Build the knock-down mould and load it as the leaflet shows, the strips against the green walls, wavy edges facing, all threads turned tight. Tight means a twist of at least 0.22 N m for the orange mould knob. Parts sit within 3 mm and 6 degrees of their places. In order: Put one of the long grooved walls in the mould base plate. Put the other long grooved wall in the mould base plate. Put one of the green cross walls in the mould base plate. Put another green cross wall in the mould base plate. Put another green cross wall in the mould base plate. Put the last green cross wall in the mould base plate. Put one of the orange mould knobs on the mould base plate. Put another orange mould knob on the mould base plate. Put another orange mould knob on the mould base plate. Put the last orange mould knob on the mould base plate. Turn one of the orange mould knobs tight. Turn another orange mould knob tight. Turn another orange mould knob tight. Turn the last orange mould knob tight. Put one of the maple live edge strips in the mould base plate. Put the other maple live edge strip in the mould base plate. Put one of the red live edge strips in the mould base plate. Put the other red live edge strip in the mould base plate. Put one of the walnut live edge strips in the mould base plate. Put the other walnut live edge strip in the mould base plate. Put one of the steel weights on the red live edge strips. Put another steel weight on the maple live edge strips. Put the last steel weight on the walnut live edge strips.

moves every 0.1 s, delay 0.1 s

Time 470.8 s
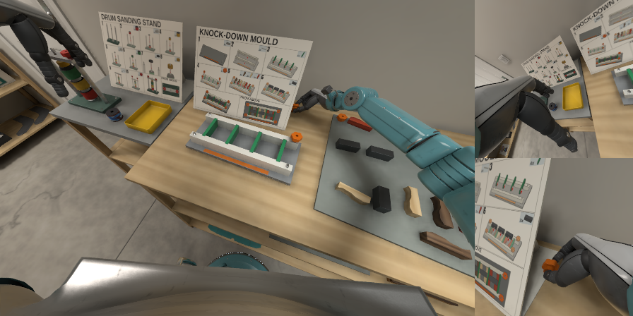C555 R563603382437575517524498597003t515535624i515562625m507544566e604562281 L418541332500600500517500402096t515512623i521394624m504394625e379543277

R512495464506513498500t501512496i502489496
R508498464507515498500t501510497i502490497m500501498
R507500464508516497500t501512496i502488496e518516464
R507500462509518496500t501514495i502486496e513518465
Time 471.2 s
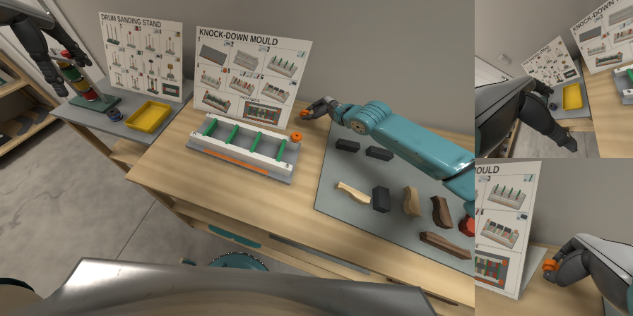C555 R568601368445575537543488589004t515534624i516562625m507544563e618564266 L418541332500600500517500402096t515512623i521394624m504394625e379543277

R507502459509519495500e508520467
R508504458509520494500e504520470
R508506459508519494500e500518475
R507511463507517495500e497517480
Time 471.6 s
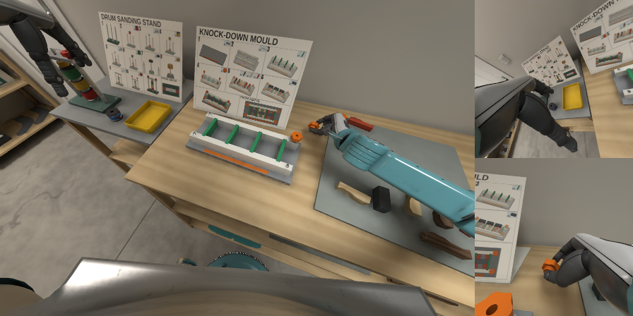C555 R572601352465573559564472572004t515535624i515562625m507545563e622571252 L418541332500600500517500402096t515512623i521394624m504394625e379543277

R505516472505513496500
R503520485502508497500
R501518494500505498500
R500511498500502499500
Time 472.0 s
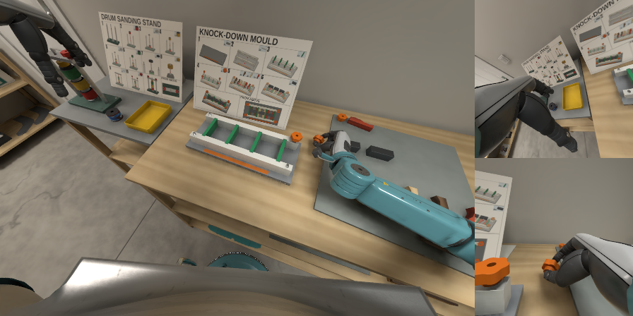C555 R575608342479570568573465559004t515535624i515562625m507545563e620578245 L418541332500600500517500402096t515512623i521394624m504394625e379543277

hold
hold
hold
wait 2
R501502501
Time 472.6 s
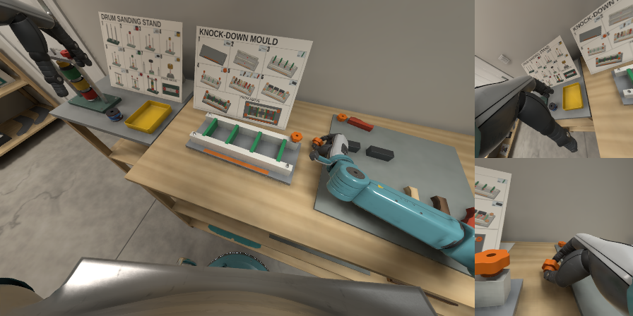C555 R575609342480570568573464558004t515535624i515562625m507545563e619579245 L418541332500600500517500402096t515512623i521394624m504394625e379543277

R501504501
R501504500
R500504500
R500503500
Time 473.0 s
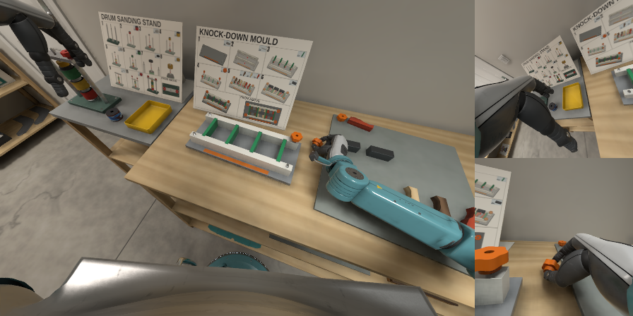C555 R575610342480570568573464558004t515535624i515562625m507545563e619580244 L418541332500600500517500402096t515512623i521394624m504394625e379543277

hold
hold
Rt502514495
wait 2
Rt501507498i501493498
Rt499500500i500499500
Rt500499500i500501500
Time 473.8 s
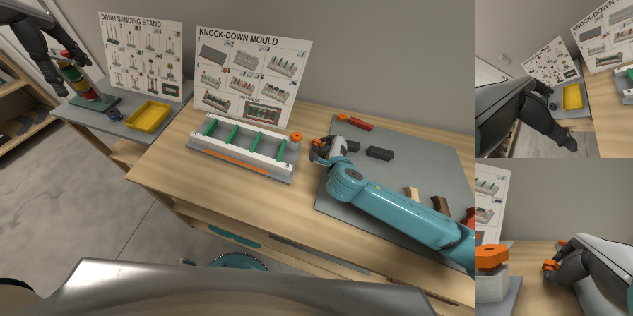C555 R575611342480570568573464558004t515534624i515562625m507545563e619580244 L418541332500600500517500402096t515512623i521394624m504394625e379543277

Rt500499500i500502500
Rt500499500i500502500
Rt500498500i500502500
Rt501489500i500509500m500499504
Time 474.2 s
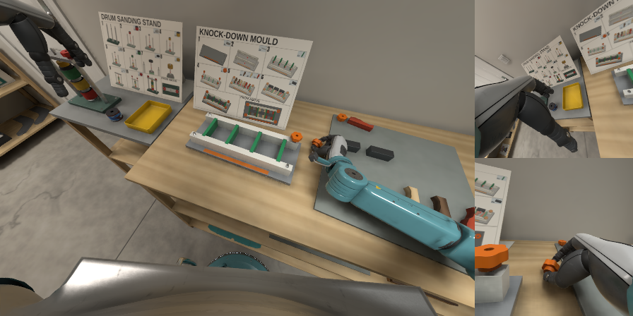C555 R575611342480570568573464558008t514532624i515565625m507545563e619580244 L418541332500600500517500402096t515512623i521394624m504394625e379543277

Rt501484500i500514500m500498507
Rt501485500i500512500m500498507
Rm499500506
Rt499493500m499501504
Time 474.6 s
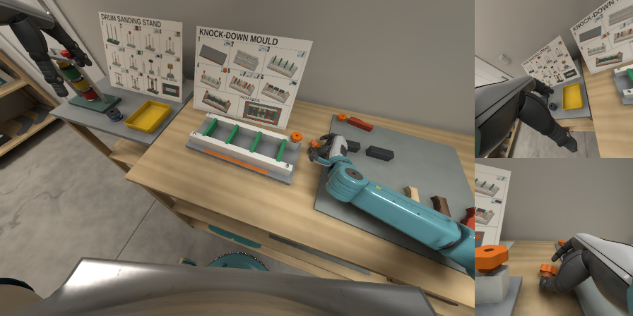C555 R575611342480570569573464558026t516519624i515578625m507542570e619580244 L418541332500600500517500402096t515512623i521394624m504394625e379543277

Rt498493500m500501503
hold
Rt498493500m500500501
Rt497493500
R500501500t497493501
R500500500
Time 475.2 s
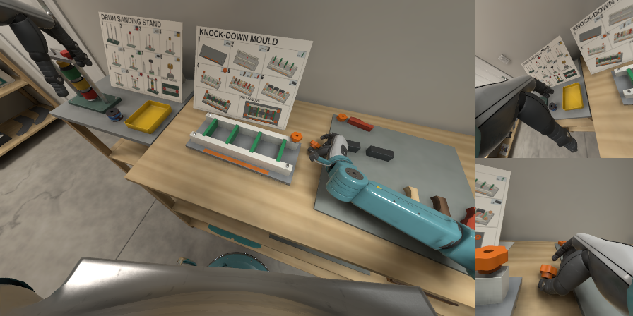C555 R575611342480570569573464558031t516515624i515579625m506543574e619580244 L418541332500600500517500402096t515512623i521394624m504394625e379543277

R499500500
R499500500t497495500
hold
R500499500t497496500
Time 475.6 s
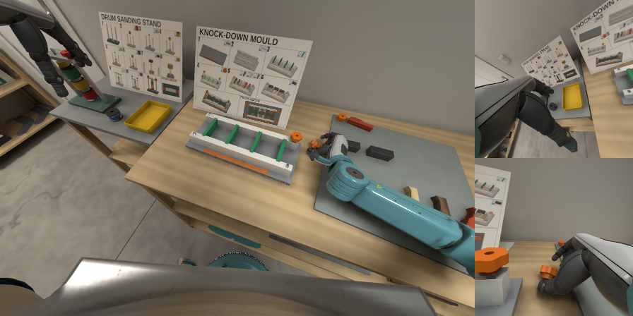C555 R575610342480570568573465558033t515513625i515579625m506543574e619580244 L418541332500600500517500402096t515512623i521394624m504394625e379543277

hold
R500495500t498498500
R500490500
R501486500t500502499
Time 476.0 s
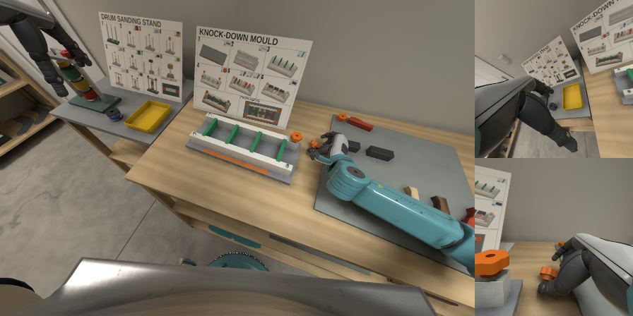C555 R575609342480570568573465558036t513510625i515579625m506543574e619579245 L418541332500600500517500402096t515512623i521394624m504394625e379543277

R500485500t502504500
R500485500499498500500
R500487500498494500500
R502491501497489501500
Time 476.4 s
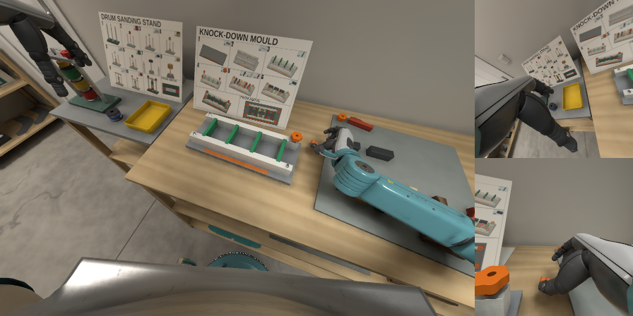C555 R575602342478571567572465560032t515514625i515579625m506543574e621577245 L418541332500600500517500402096t515512623i521394624m504394625e379543277

R502495502496484501500e518473493
R502498502495481501500e518470493
R502499501495480501500
R502499501495480501500
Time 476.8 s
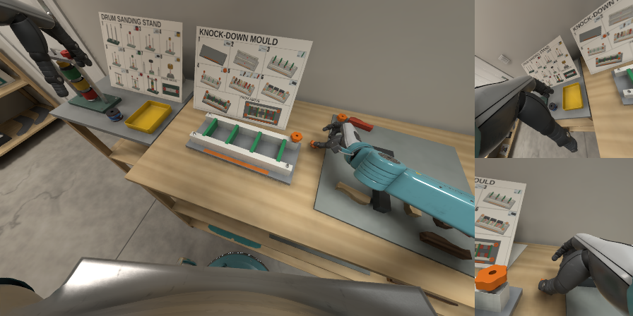C555 R575601342463574556556470577032t515514625i515579625m506543574e627567243 L418541332500600500517500402096t515512623i521394624m504394625e379543277

R502498502494480501500
R502498502494480500500
R501499502495480500500
R501499502496482500500
